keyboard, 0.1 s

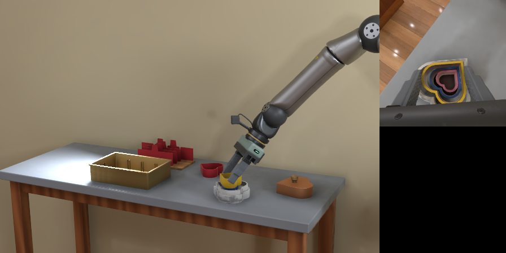R 110 547 1661, -59 80 -11, -18 0 98, 60. Camera 615, 0 23 97, 100 1 0

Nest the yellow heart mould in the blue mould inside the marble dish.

> f4 x4
